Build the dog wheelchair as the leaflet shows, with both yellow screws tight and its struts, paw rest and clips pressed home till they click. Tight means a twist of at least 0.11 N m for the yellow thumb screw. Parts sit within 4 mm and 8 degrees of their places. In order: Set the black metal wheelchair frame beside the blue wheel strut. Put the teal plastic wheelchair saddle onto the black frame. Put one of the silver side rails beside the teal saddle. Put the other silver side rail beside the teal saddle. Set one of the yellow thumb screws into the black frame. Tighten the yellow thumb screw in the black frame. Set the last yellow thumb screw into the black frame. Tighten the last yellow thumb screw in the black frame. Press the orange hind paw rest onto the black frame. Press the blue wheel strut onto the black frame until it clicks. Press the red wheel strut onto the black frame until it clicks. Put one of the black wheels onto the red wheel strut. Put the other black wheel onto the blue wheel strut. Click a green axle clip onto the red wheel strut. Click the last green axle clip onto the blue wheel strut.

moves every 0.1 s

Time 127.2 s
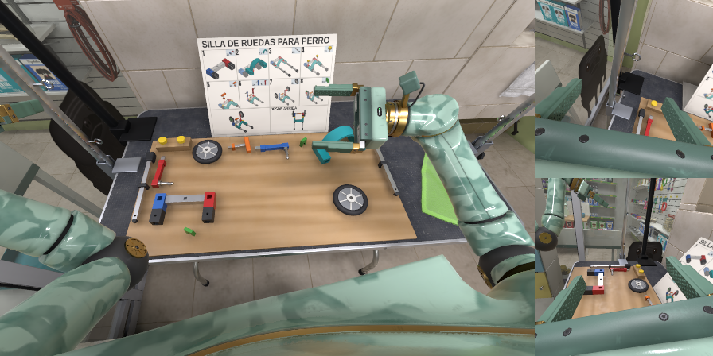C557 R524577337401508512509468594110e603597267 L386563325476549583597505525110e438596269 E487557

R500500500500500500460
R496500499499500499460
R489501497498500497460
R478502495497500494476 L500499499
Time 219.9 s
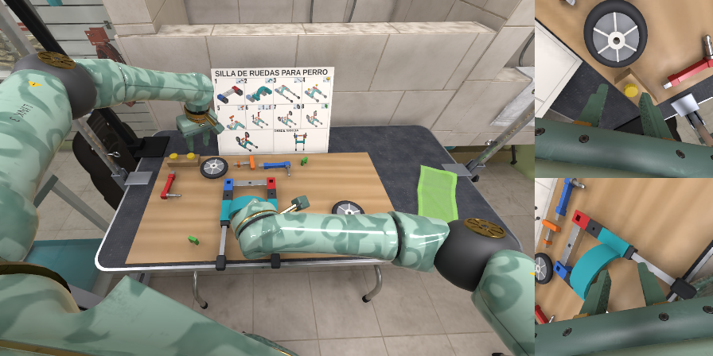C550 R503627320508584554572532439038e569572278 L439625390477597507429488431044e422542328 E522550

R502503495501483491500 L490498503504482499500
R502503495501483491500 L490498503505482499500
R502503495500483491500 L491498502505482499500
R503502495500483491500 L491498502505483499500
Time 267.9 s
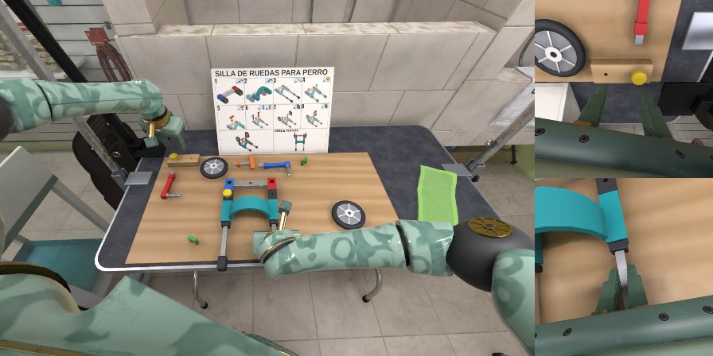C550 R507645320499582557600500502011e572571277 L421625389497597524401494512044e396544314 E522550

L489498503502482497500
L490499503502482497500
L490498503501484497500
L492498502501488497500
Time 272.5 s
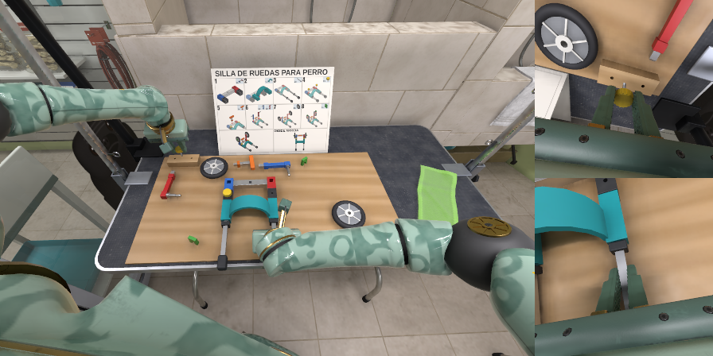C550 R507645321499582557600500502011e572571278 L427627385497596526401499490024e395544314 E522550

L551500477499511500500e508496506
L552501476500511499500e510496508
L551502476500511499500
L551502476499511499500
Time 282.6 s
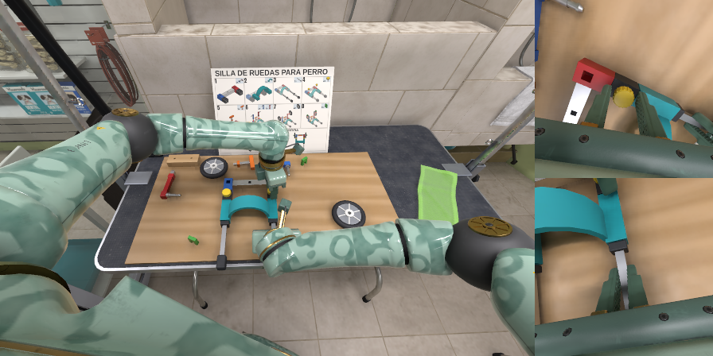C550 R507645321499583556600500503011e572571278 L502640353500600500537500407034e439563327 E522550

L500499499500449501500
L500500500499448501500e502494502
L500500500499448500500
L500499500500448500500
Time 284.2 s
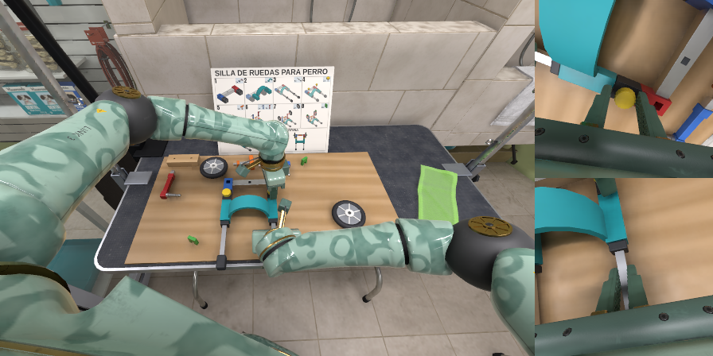C550 R507645321499582557600500503011e572571278 L502640353500600500466500594034e441555329 E522550

L500500499500449501500
L500499499500449501500e504492501
L500499499500448500500
L500499500500448500500
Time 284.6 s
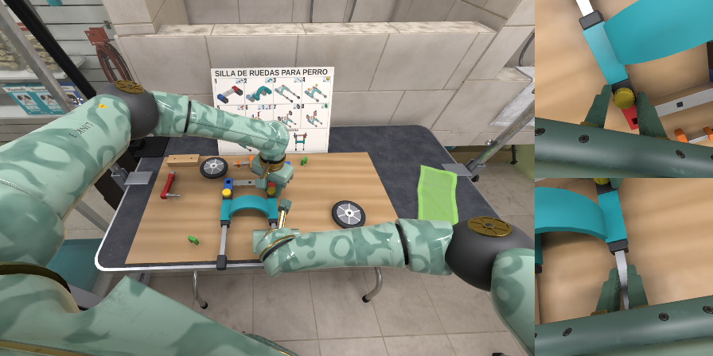C550 R507645321499582557600500503011e572571278 L502640353500600500410500543034e442553330 E522550

L500500499499448500500
L500500500499448500500
L500500500500448500500e505491502
L500500499500455501500
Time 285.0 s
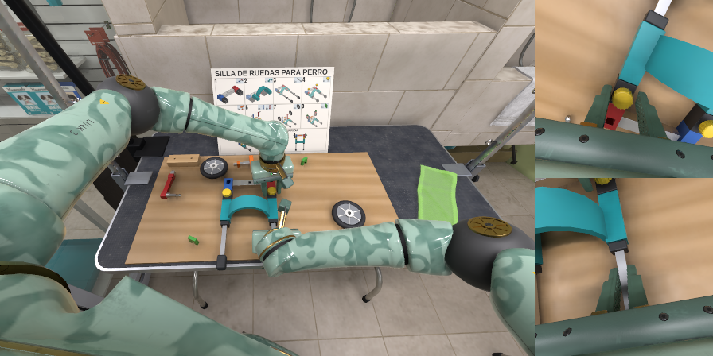C550 R507645321499582557600500503011e572571278 L502640353500600500405500467034e444550330 E522550

L500499499500474501500
hold
hold
L500499500500500499466
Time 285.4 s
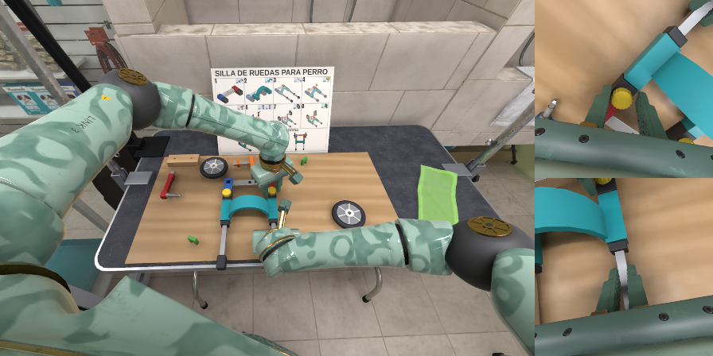C550 R507645321499582557600500503011e572571277 L502640353499600500415499447034e445548331 E522550

hold
hold
hold
L500500499500501500500
L500500499500516500500
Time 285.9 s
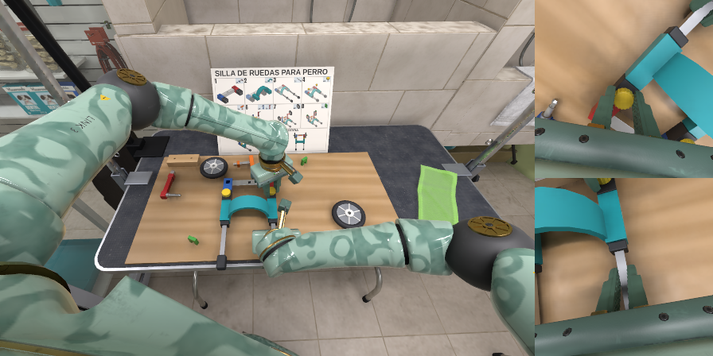C550 R507645321498582556600500503011e572571278 L502640353500600500415500447024e444549330 E522550

L500500499500536500500
L500500500500548500500
L500500500500551499500
L500500500501552499500
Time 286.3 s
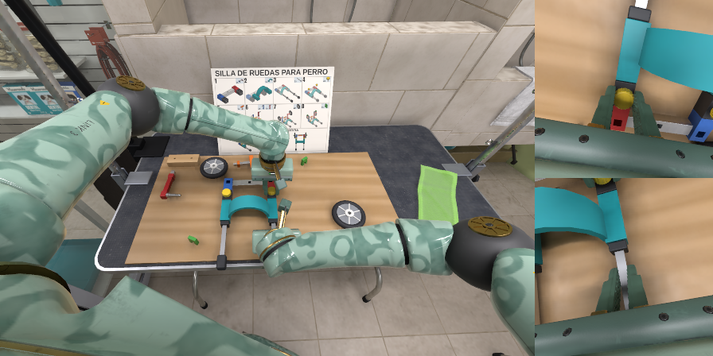C550 R507645321499583556600500503011e572571278 L502640353499600499400499508024e443552330 E522550

L500500500501552499500
L500499500500552499500e497504499
L501499499500551499500
L501499499500551499500
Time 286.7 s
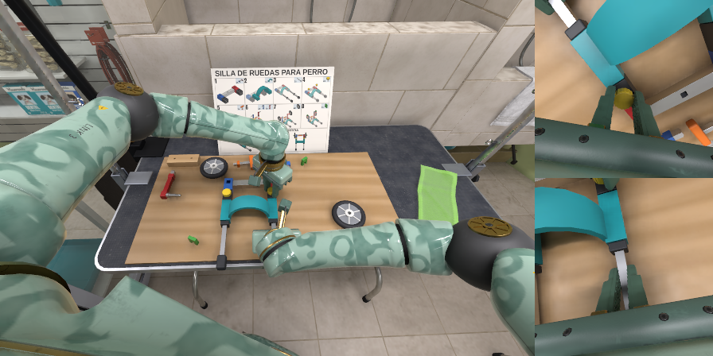C550 R507645321499582557600500503011e572571277 L502640353499600500427499569024e442554330 E522550

L501500499500552499500
L500500499500552499500
L500499499500551499500
L501499499499541499500e499502500
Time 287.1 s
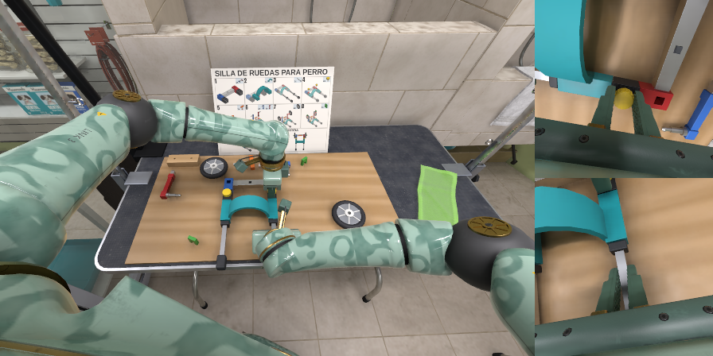C550 R507645320499583556600500502011e572571277 L502640353499600500505500600024e440557329 E522550

L501499499499528499500
L501499498500520500500
L500499498500517500500
L500499498499517499500
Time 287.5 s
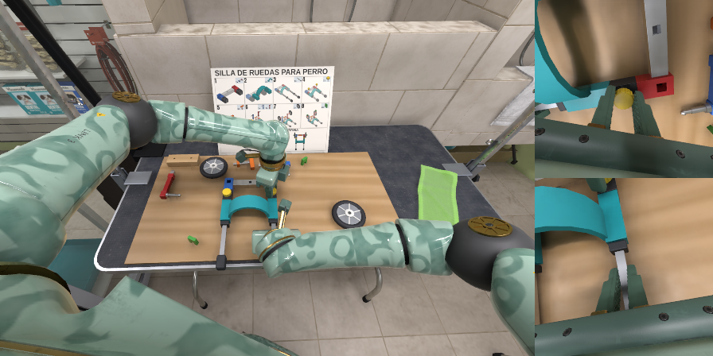C550 R507645320499583556600500502011e572571277 L502640353499600500539500592024e440557329 E522550

L500499498499518500500
L501499498500527500500
L501499498500541500500
L500499498500549500500
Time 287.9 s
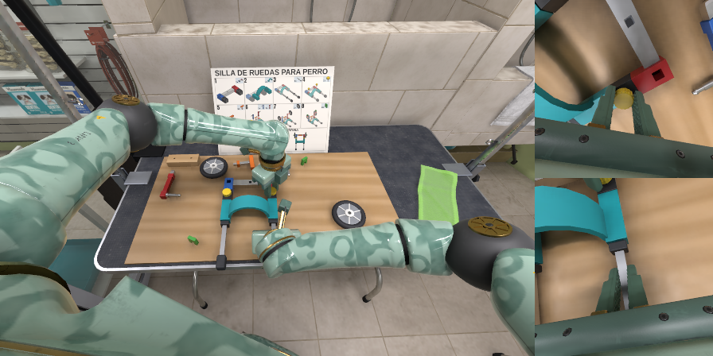C550 R507645320499583556600500502011e572571277 L502640353499600500574500567024e440559328 E522550

L500499498499551499500
L500499498499552499500e499502499
L500499498500552500500
L500499498500552499500
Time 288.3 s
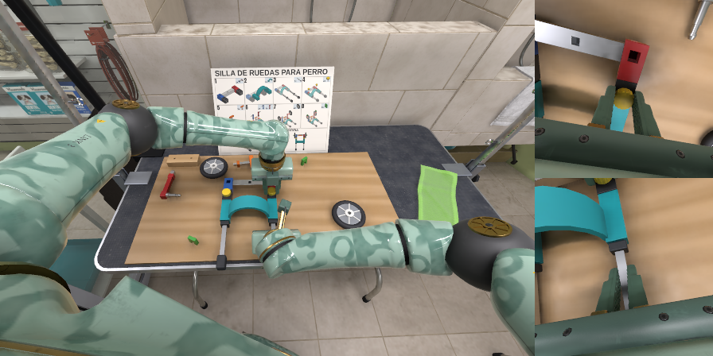C550 R506645320498582557600500503011e572571277 L502640353499600500600501496024e439560328 E522550

L500499498500552499500
L500499498500551499500
R501500501 L500500498500551499500
L500500498500552500500
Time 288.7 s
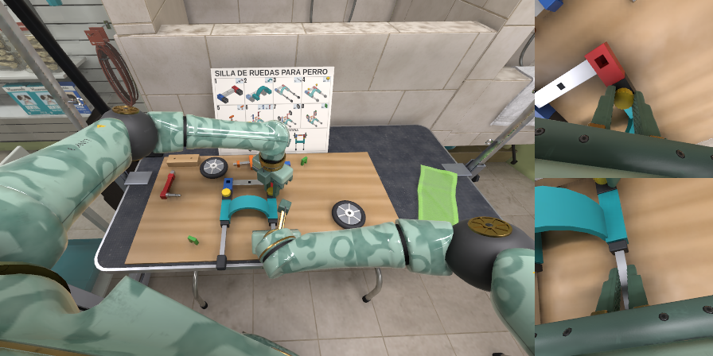C550 R506645320498582557600500503011e572571277 L502640353499600500569501428024e439563327 E522550

L499499499500551500500e499501500
L499499499499536500500
L499499499499516500500
hold
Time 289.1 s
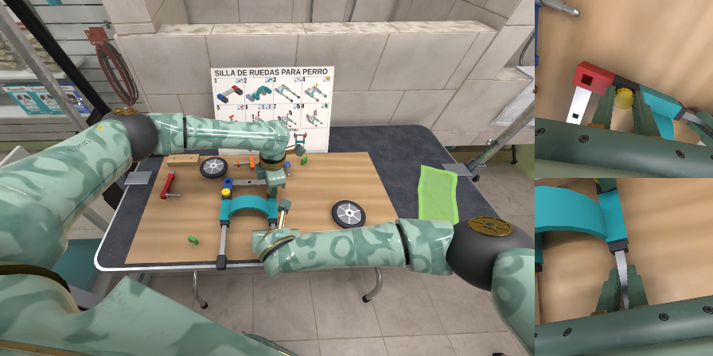C550 R506645320498582557600500503011e572571277 L502640353499600500524500403024e439563327 E522550

hold
L499499499500499500510
hold
hold
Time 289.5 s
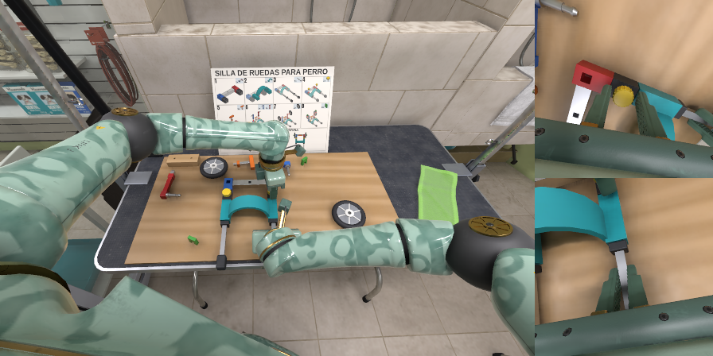C550 R507645321499582557600500503011e572571278 L502640353500600500523500403034e438563327 E522550

L500500500499484500500
L500500500499463500500
L500500499500452500500
L500500499500449500500
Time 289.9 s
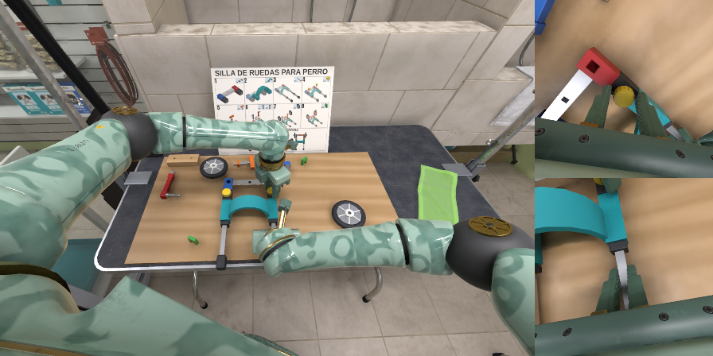C550 R507645321499582557600500503011e572571277 L502640353500600500563500423034e438563327 E522550

L500500500500448501500
L500499500499448501500e503493502
L500499499499448500500
L500500499500449500500
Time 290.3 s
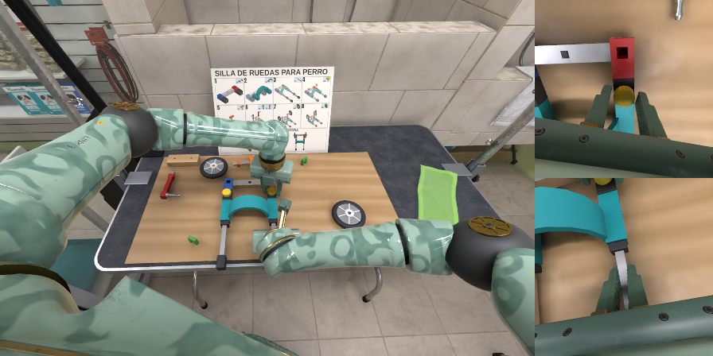C550 R507645321499582557600500503011e572571277 L502640353500600499599500489034e439561328 E522550

L500500500500449501500
L500499500500448501500
L500499500500448500500e502493502
L500500499500449500500
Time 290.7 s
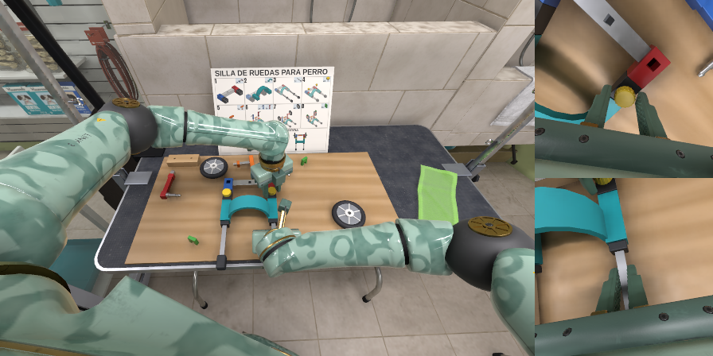C550 R507645321499582557600500503011e572571277 L502640353500600500579500562034e440559328 E522550

L500499499499448500500
L500500499499448500500
L500500500499448501500
L500499500499449501500
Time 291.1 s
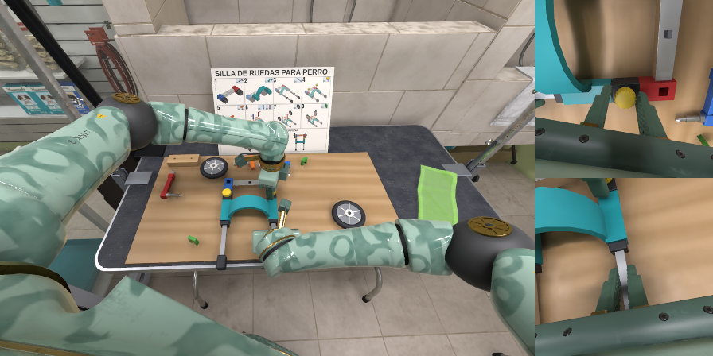C550 R507645321499582557600500503011e572571277 L502640353500600499512501599034e440557329 E522550

L500499499500449501500e503492502
L500499499500448500500
L500500499500448500500
L500500500500449501500
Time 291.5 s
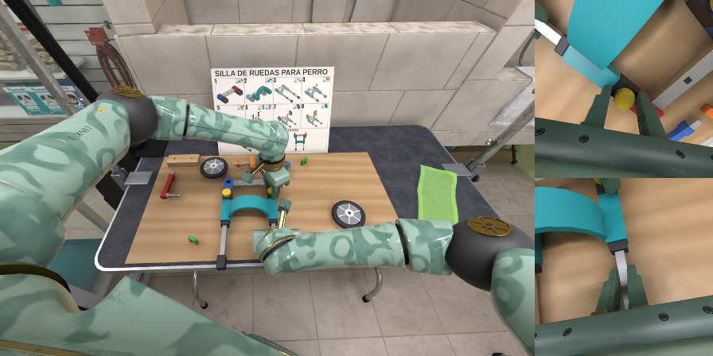C550 R507645321499582557600500503011e572571277 L502640353500600500440500580034e441555329 E522550

L500499499499449501500e504492502
L500499499499448500500
L500499500500448500500
L500500500500448501500
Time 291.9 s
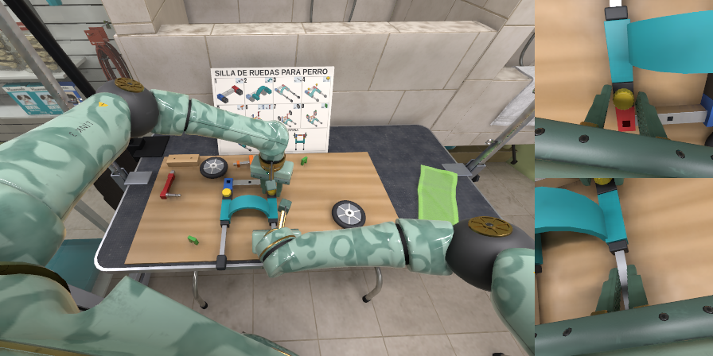C550 R507645320499582557600500503011e572571277 L502640353500600500401500515034e443552330 E522550

L500500499500448500500
L500500499500449500500
L500499500500464500500e504493501
L500499500500485500500
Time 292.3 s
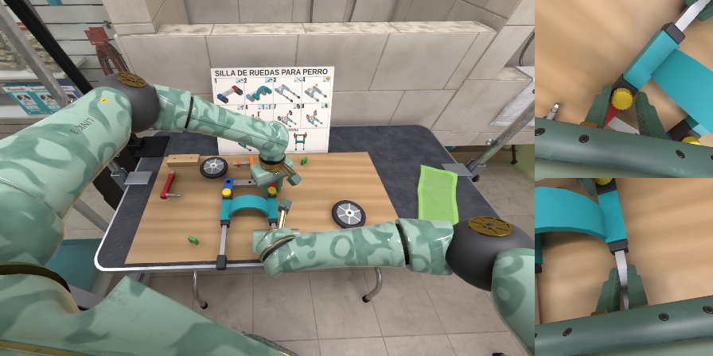C550 R507645321499582557600500503011e572571277 L502640353500600500414500449034e444549330 E522550

L500499499500497500500
L499500499
L499500500500500500466
L500500500
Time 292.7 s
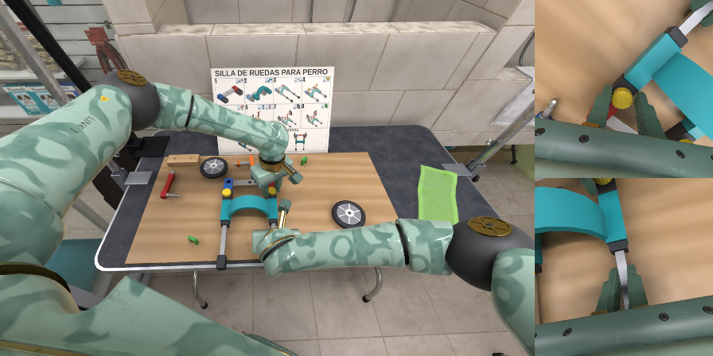C550 R506645320498582557600500503011e572571277 L502640353500600500416500446024e444549330 E522550

hold
hold
L500500499500501500500
L500500499500516500500
L500499499500536500500
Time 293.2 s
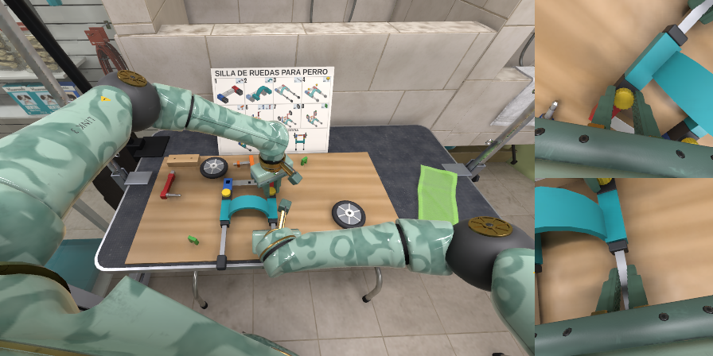C550 R507645320498583556600500503011e572571277 L502640353500600500411500454024e444549330 E522550

L500499500500548500500
L500499500500552499500
L500499500501552499500
L500499499501552499500
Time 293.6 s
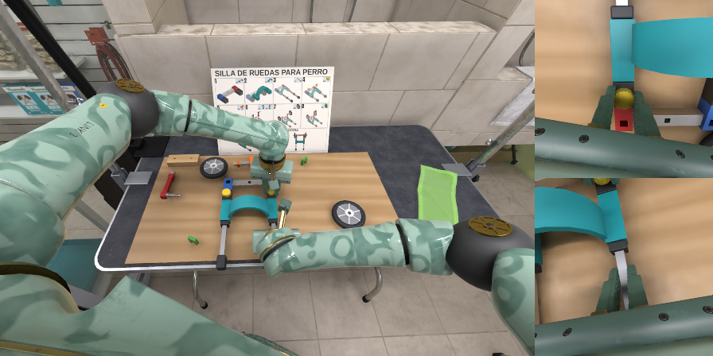C550 R507645321499582557600500503011e572571277 L502640353499600500404499527024e442553330 E522550

L500500499500552499500e498504499
L501500499500551499500
L501499500500551499500
L500499499500551499500
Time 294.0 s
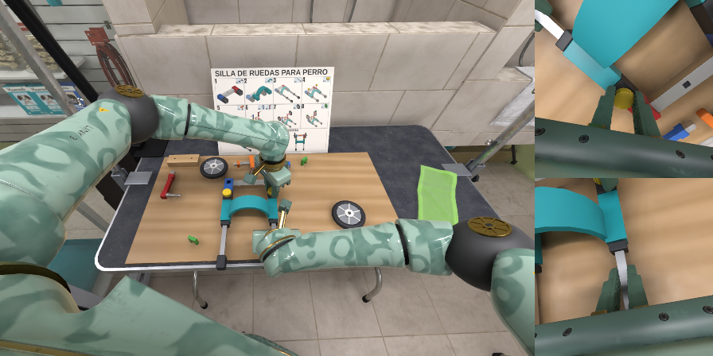C550 R507645321499582557600500502011e572571277 L502640353499600500441499581024e442555329 E522550

L500499499500542499500
L500499499499528499500
L501499499499519499500
L501499499500517500500
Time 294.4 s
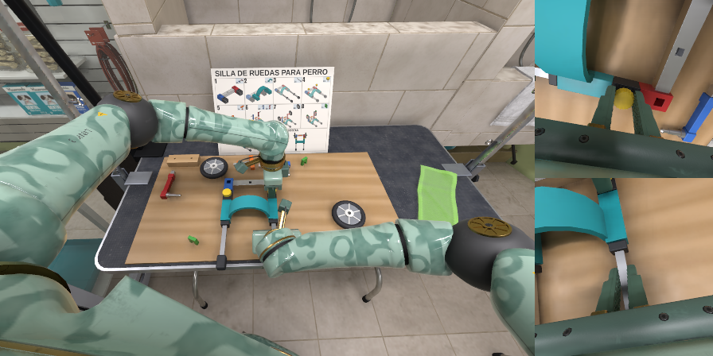C550 R507645320499582557600500502011e572571277 L502640353499600500495500600024e441557329 E522550

L500499499500517500500
L500499498500518499500
L500499498500527500500
L501499499499541500500e500501500
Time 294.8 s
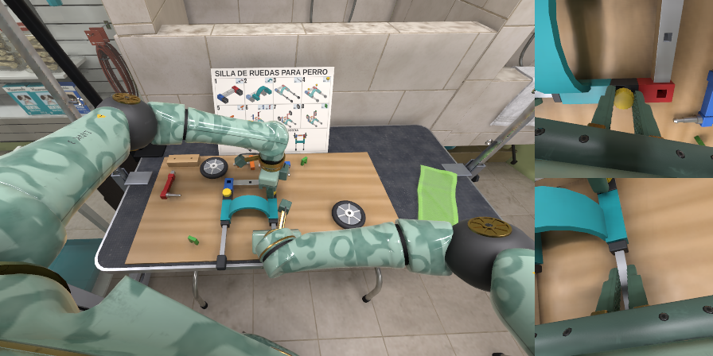C550 R507645320499582557600500502011e572571277 L502640353499600500527500596024e440558328 E522550

L501499499499549500500
L500499498500551499500
L500499498500542499500
L500499498500528500500
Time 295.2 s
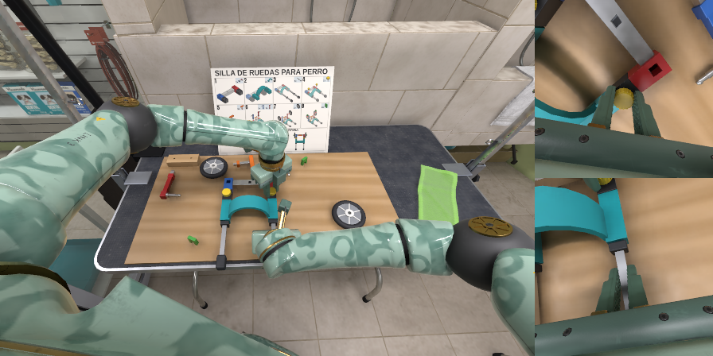C550 R507645320499582557600500503011e572571277 L502640353500600500579500562024e439559328 E522550

L501499498500519500500
L500499498500517500500
L500499498499517500500
L500499498499518500500
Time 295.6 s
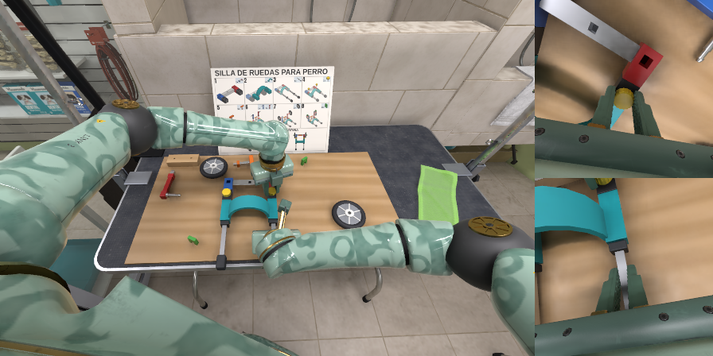C550 R507645320499582557600500503011e572571277 L502640353499600500595501532024e439560328 E522550

L500499498500527500500
L500499498500541499500e499501499
L500499498500549499500
L500499498500552500500
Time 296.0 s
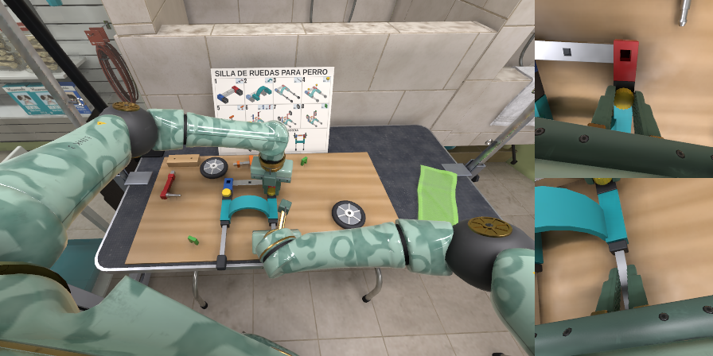C550 R507645320498582557600500503011e572571277 L502640353500600500597500478024e439561327 E522550

L500499498500552500500
L500499499499552500500
L499499499500552499500
L499499499500551499500
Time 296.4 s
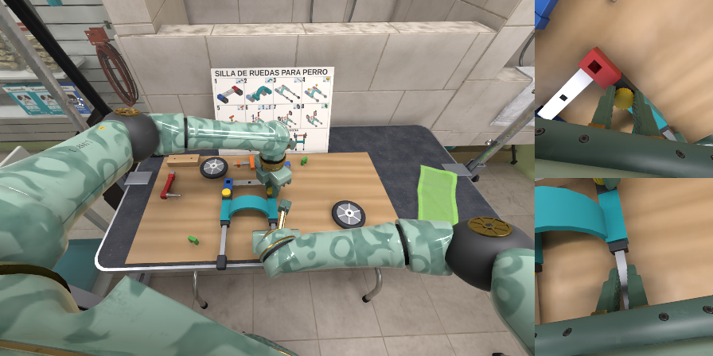C550 R507645320498582557600500503011e572571277 L502640353499600500561500421024e439564327 E522550

L499499498500536500500
L500499499500515500500
L500499499499503500500
hold
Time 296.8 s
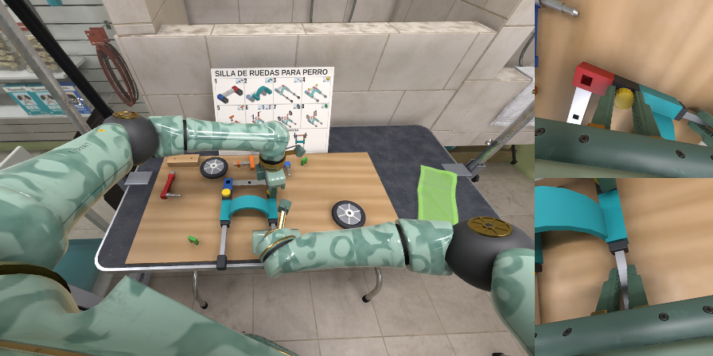C550 R507645320498582557600500503011e572571277 L502640353500600500524500403024e439565326 E522550

L499499499500500500510
hold
hold
hold
